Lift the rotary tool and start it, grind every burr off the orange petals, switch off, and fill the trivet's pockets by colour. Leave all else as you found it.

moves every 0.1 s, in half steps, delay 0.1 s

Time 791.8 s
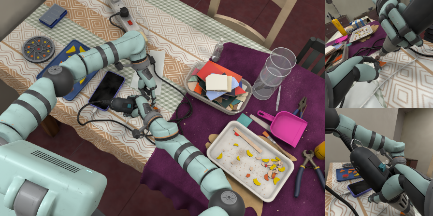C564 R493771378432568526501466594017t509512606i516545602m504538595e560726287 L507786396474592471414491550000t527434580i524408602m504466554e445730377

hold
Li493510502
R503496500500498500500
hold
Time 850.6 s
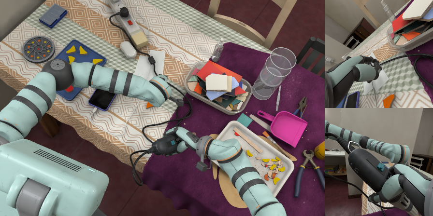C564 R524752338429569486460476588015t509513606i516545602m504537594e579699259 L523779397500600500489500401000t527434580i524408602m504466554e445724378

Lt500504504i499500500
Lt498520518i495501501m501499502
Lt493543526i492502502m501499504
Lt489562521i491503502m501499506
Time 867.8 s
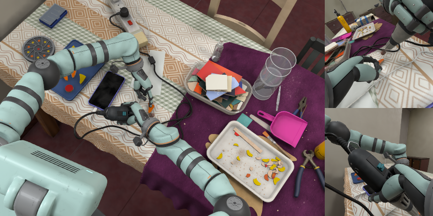C564 R488767369422561515493468594015t509513606i516545602m504537594e563726284 L503786395476592469409490541000t528435579i523408602m504466553e435728381

R503510503497490497500
R498506501499494498500
R497502503
Li494517505
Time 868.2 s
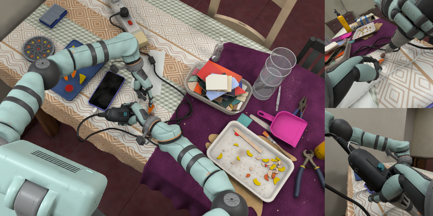C564 R489770369422562509486469594015t509513606i516545602m504537594e561725286 L503786395476592469409490541000t528435579i524408602m504466553e435728381

R497498500
hold
Li494516504
Li494517504
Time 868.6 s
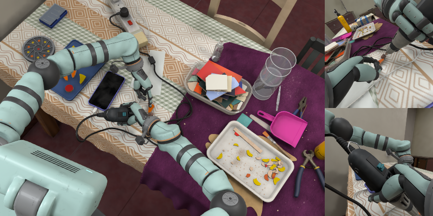C564 R488770370422562509486469594015t509513606i516545602m504537594e561726286 L503786395476592469409490541000t528435579i524409603m504466553e435728381

hold
Li494517503
hold
R500496500499498498500
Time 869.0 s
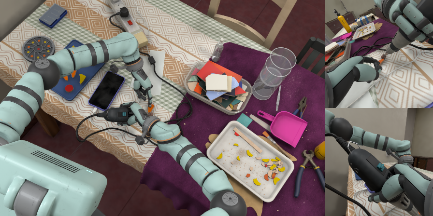C564 R488770370422562509486469594015t509513606i516545602m504537594e561726286 L503786395476592469409490541000t528435579i524409603m504466553e435728381

Li494515503
R502496499500496500500
R500498497 Li494514503
Li494513503
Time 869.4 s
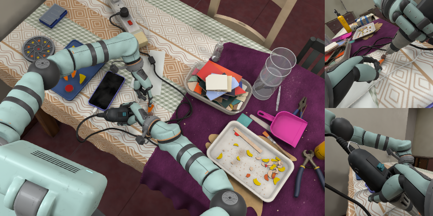C564 R488770369422562508484469594015t509513606i516545602m504537594e561725287 L503786395476592469409490541000t528435579i524410603m504466553e435728381

Li494512503
R499496498
Li494511503
R500498497
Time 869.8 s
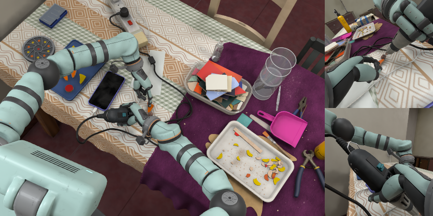C564 R488770369422562507484469594015t509513606i516545602m504537594e561725286 L503786395476592469409490541000t528435579i524410603m504466553e435728381

R500498497 Li494511502
Li494511502
Li494510502
R499496498
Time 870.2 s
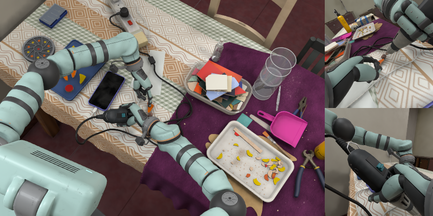C564 R487771369422562507484469594015t509513606i516545602m504537594e561726286 L503786395476592469409490541000t528435579i524410602m504466553e435728381

Li494511503
hold
Li494510503
hold
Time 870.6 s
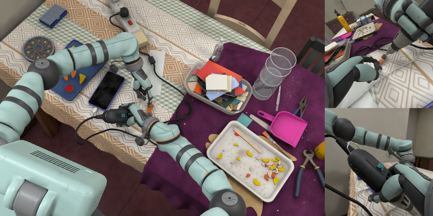C564 R487771369422562507484469594015t509513606i516545602m504537594e561726286 L503786395476592469409490541000t528435579i524409602m504466553e435728381

Li494509503
hold
Li494509502
Li494508502
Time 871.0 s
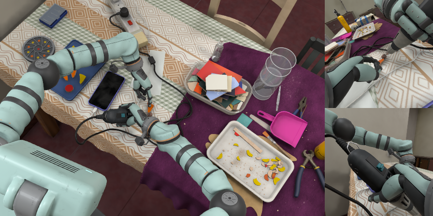C564 R487771369422562507484469594015t509513606i516545602m504537594e561726286 L503786395476592469409490541000t528435579i524409603m504466553e435728381

R503496500
hold
hold
hold
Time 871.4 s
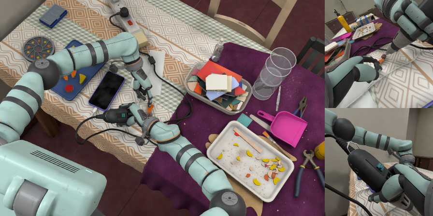C564 R487771369422562507484469594015t509513606i516545602m504537594e561726286 L503786395476592469409490541000t528435579i524409602m504466553e435728381

Li494507502
hold
hold
hold
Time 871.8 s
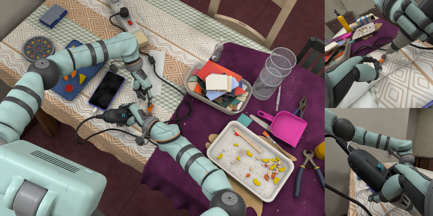C564 R487771369422562507484469594015t509513606i516545602m504537594e561726286 L503786395476592469409490541000t528435579i524409602m504466553e435728381

Li493507503
hold
hold
Li493509503
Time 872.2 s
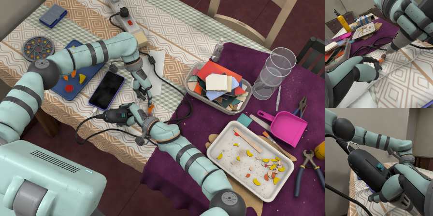C564 R487771369422562507484469594015t509513606i516545602m504537594e561726286 L503786395476592469409490541000t528435579i524406602m504466553e435728381

R501496502
R501496502500498500500
Li493510503
hold
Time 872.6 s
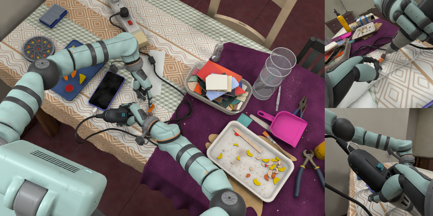C564 R487771369422562507484469594015t509513606i516545602m504537594e561725287 L503786395476592469409490541000t528435579i524406602m504466553e435728381

hold
Li493511503
hold
hold
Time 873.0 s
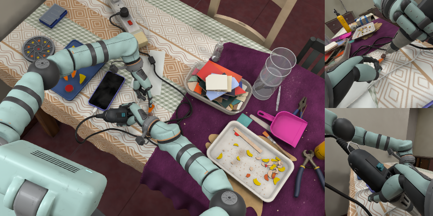C564 R487771369422562507484469594015t509513606i516545602m504536594e561725287 L503786395476592469409490541000t528435579i524406601m504466553e435728381

Li493511503
Li493512503
R503496500
hold
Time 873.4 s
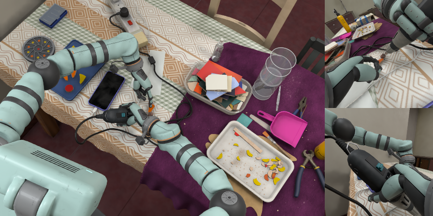C564 R487771369422562507484469594015t509513606i516545602m504536594e561725287 L503786395476592469409490541000t528435579i524406601m504466553e435728381

Li493512503
hold
Li493513504
hold
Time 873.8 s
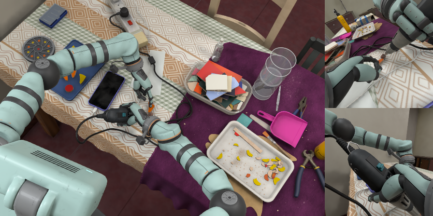C564 R488771369422562507483469594015t509513606i516545602m504536594e561725287 L503786395476592469409490541000t528435579i524406601m504466553e435728381

hold
R500496500
R498496501500502497500 Li493514504
R500496503
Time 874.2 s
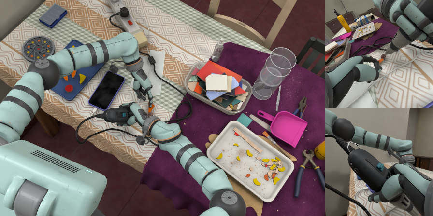C564 R488771369422562507483469594015t509513606i516545602m504536594e561725287 L503786395476592469409490541000t528435579i524406601m504466553e435728381

R500496503500502500500
Li494514504
R500496500500504500500
R500496503
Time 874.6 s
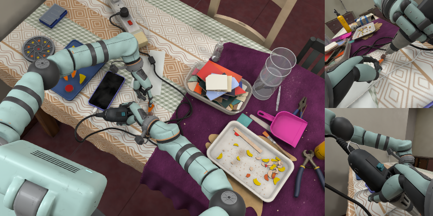C564 R487771370423563508485469594015t509513606i516545602m504536594e560726287 L503786395476592469409490541000t528435579i524408602m504466553e435728381

R500496503500502500500
R500496503500502500500
hold
R500496500500502500500
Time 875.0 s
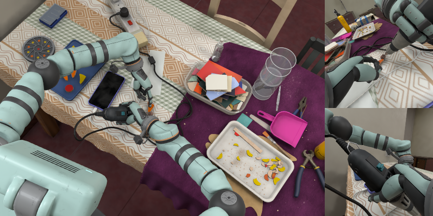C564 R487771371423563510487469594015t509513606i516545602m504537594e560726287 L503786395476592469409490541000t528435579i524408602m504466553e435728381

hold
hold
hold
R503496500
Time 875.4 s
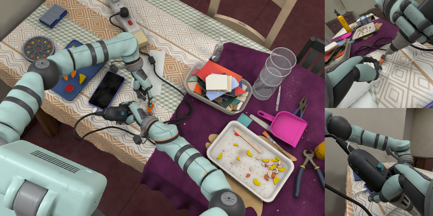C564 R487771371423562511488469594015t509513606i516545602m504537594e560727287 L503786395476592469409490541000t528435579i524408602m504466553e435728381

hold
Li494512503
hold
hold
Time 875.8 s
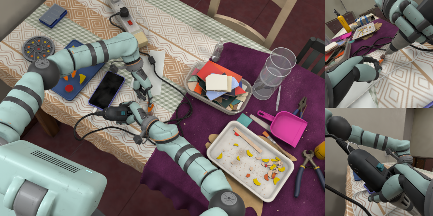C564 R487771371423562511488469594015t509513606i516545602m504537594e560726286 L503786395476592469409490541000t528435579i524408602m504466553e435728381

R502496499499500498500
Li493512503
hold
hold
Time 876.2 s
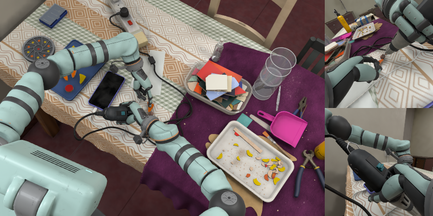C564 R487771371423563511488469594015t509513606i516545602m504537594e560726287 L503786395476592469409490541000t528435579i524408602m504466553e435728381

R501496502 Li493511503
hold
hold
hold
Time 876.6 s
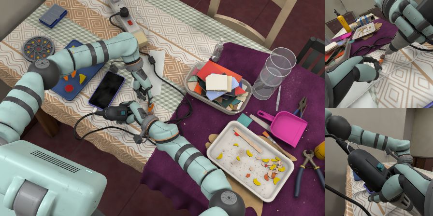C564 R487771371423563511488469594015t509513606i516545602m504537594e560726287 L503786395476592469409490541000t528435579i524408602m504466553e435728381

hold
hold
Li493511503
hold
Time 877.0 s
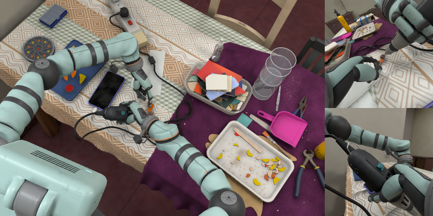C564 R487770371423563511488469594015t509513606i516545602m504537594e560726287 L503786395476592469409490541000t528435579i524408602m504466553e435728381

hold
hold
hold
hold
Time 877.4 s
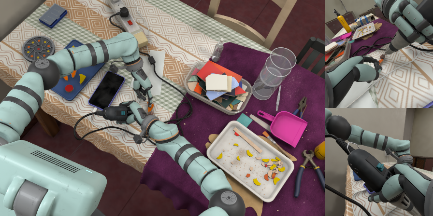C564 R487771371423563511488469594015t509513606i516545602m504537594e560726287 L503786395476592469409490541000t528435579i524408602m504466553e435728381

R501496502 Li493510503
hold
hold
Li493511503
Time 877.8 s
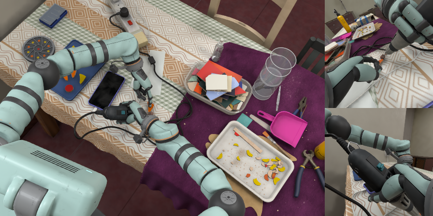C564 R487770371423563511488469594015t509513606i516545602m504537594e560726287 L503786395476592469409490541000t528435579i524408602m504466553e435728381

hold
R502496499500498500500
hold
R503496497500498500500
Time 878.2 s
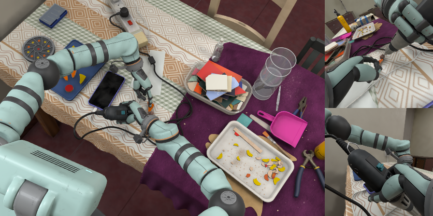C564 R487770371423563511488469594015t509513606i516545602m504536594e560726287 L503786395476592469409490541000t528435579i524407602m504466553e435728381

hold
R502496499500498500500
Li493512503
hold
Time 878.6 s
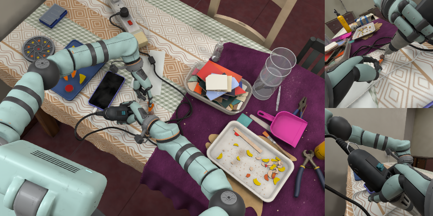C564 R488770371422562510487469594015t509513606i516545602m504536594e560726287 L503786395476592469409490541000t528435579i524407602m504466553e435728381

hold
hold
R502496499
R503496497499498498500
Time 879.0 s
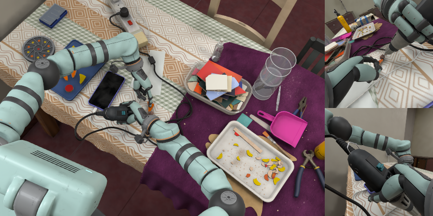C564 R488770371422562510487469594015t509513606i516545602m504536594e560726287 L503786395476592469409490541000t528435579i524408602m504466553e435728381

R503496497499496498500
R504496499500496500500
R503496497500496500500
R503496497
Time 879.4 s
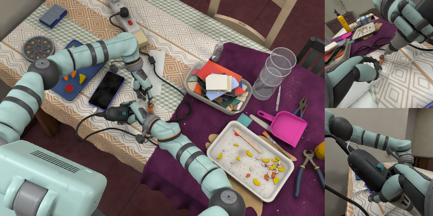C564 R488770370422562508484469594015t509513606i516545602m504537594e560725287 L503786395476592469409490541000t528435579i524408602m504466553e435728381

R503496497500496500500
R503496497
R503496497500496497500
hold
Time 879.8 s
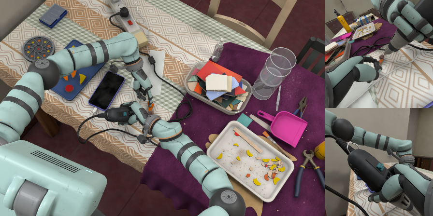C564 R489770370422562506482469593015t509513606i516545602m504537594e560724287 L503786395476592469409490541000t528435579i524408602m504466553e435728381

R503496497500496500500
hold
R503496497500496500500
R503496497
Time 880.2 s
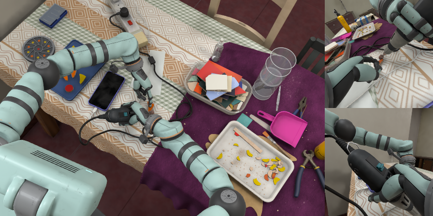C564 R489770369422563504480469593015t509513606i516545602m504537594e560724287 L503786395476592469409490541000t528435579i524408602m504466553e435728381

R503496497499498498500
R503496497499496498500
hold
Li494512503
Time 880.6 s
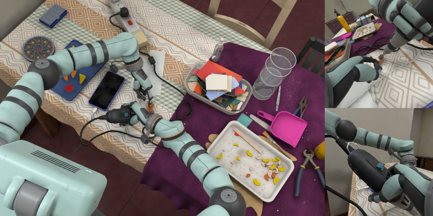C564 R489770369422563502477469592015t509513606i516545602m504537594e560723288 L503786395476592469409490541000t528435579i524408602m504466553e435728381

R502496499500498500500
hold
R503496497500498500500
hold
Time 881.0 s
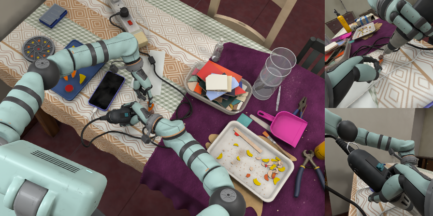C564 R489770369422563501476469592015t509513606i516545602m504537594e560723288 L503786395476592469409490541000t528435579i524408602m504466553e435728381

R502496499500498500500
R502496499
R502496499499498498500
hold
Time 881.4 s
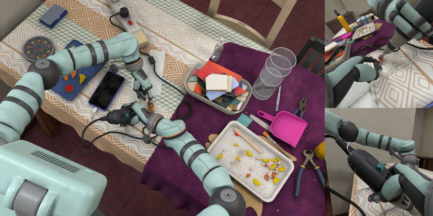C564 R490770368422562500475469592015t509513606i516545602m504537594e560724288 L503786395476592469409490541000t528435579i524408602m504466553e435728381

R502496499500498500500
hold
R502496499
R503496497500498500500 Li494511504
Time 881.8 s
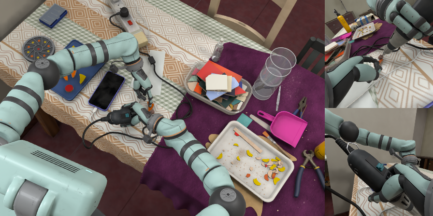C564 R490770368422563499474469591015t509513606i516545602m504537594e560723288 L503786395476592469409490541000t528435579i524408602m504466553e435728381

hold
hold
R502496499499498498500 Li494510503
hold
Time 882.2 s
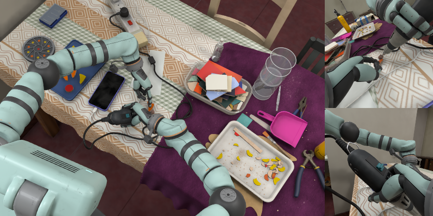C564 R490770368422562498473469591015t509513606i516545602m504537594e560723288 L503786395476592469409490541000t528435579i524408602m504466553e435728381

R502496499500498500500
hold
hold
R502496499500498500500
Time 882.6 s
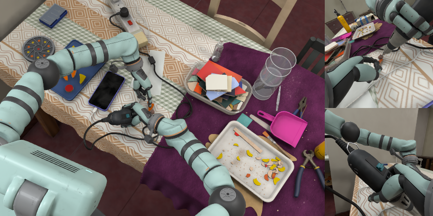C564 R490770368422562497472469591015t509513606i516545602m504536594e560723288 L503786395476592469409490541000t528435579i524407602m504466553e435728381

hold
R502496499
Li494510502
R502496499502498499500
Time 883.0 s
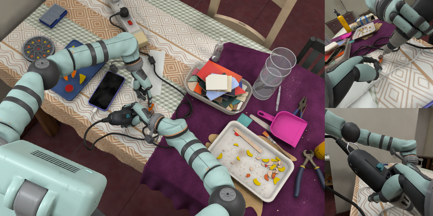C564 R490770367422562497471469591015t509513606i516545602m504536594e560723288 L503786395476592469409490541000t528435579i524407602m504466553e435728381

hold
R502496499 Li493511503
hold
hold
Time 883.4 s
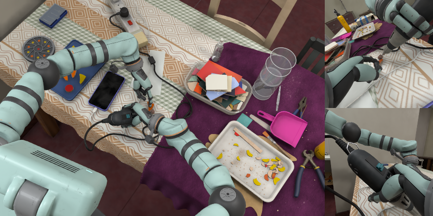C564 R490770367422563497471468590015t509513606i516545602m504536594e560723288 L503786395476592469409490541000t528435579i524407602m504466553e435728381

hold
R503496500499498498500 Li494512503
R503496497
R503496497500498500500
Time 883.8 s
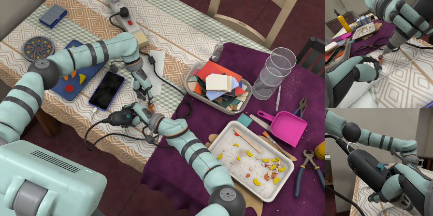C564 R491770367422563496470469590015t509513606i516545602m504536594e560723288 L503786395476592469409490541000t528435579i524407602m504466553e435728381

R502498499
hold
Li493512503
R503496500
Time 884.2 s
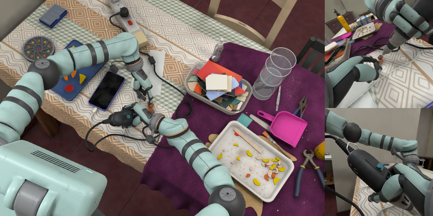C564 R491771367422563495469469590015t509513606i516545602m504536594e560723288 L503786395476592469409490541000t528435579i524408602m504466553e435728381

Li493513504
R502496499500498500500
hold
Li494512503
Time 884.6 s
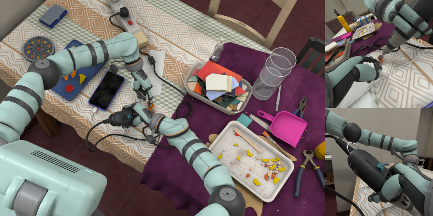C564 R491771367422563495469468590015t509513606i516545602m504536594e560723288 L503786395476592469409490541000t528435579i524408602m504466553e435728381

hold
hold
hold
R503496500
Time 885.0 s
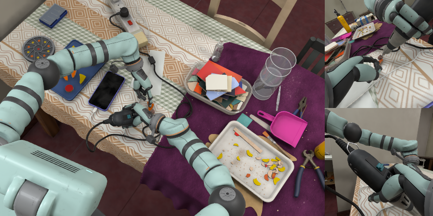C564 R491771367422563495469469590015t509513606i516545602m504536594e560723288 L503786395476592469409490541000t528435579i524408602m504466553e435728381

hold
R502496499499498498500
hold
hold
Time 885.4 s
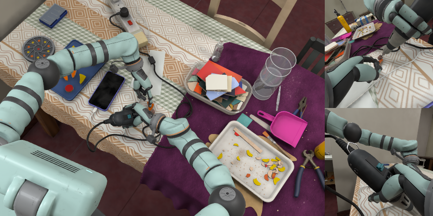C564 R491770367422563494468469590015t509513606i516545602m504536594e560722289 L503786395476592469409490541000t528435579i524408602m504466553e435728381

hold
hold
hold
R503496500500498500500 Li493511504
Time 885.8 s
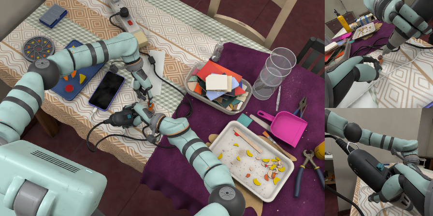C564 R491771367423563494468469589015t509513606i516545602m504537594e559722289 L503786395476592469409490541000t528435579i524408602m504466553e435728381

hold
hold
Li493512503
Li493513503
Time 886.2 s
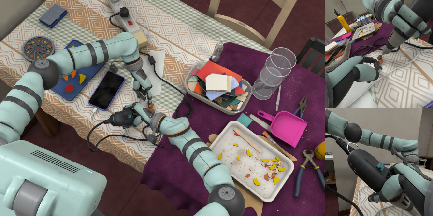C564 R491771367422563493467469589015t509513606i516545602m504536594e559722289 L503786395476592469409490541000t528435579i524408603m504466553e435728381

hold
R502498499500498500500 Li493512503
Li493510502
hold
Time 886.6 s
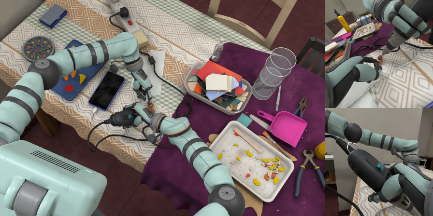C564 R491771367422563493467469589015t509513606i516545602m504536594e559722289 L503786395476592469409490541000t528435579i524408603m504466553e435728381

hold
hold
R502496499500498500500
hold
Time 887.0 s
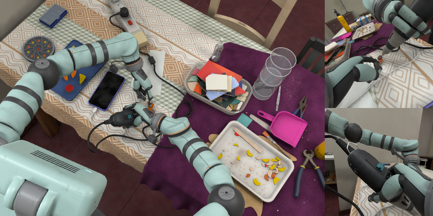C564 R491771367422563493467469589015t509513606i516545602m504536594e559723289 L503786395476592469409490541000t528435579i524408602m504466553e435728381

hold
hold
hold
R503496500
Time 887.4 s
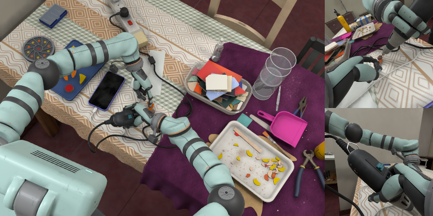C564 R492771367422563492466469589015t509513606i516545602m504536594e559723289 L503786395476592469409490541000t528435579i524408602m504466553e435728381

R503496500500498500500
hold
Li493511503
hold
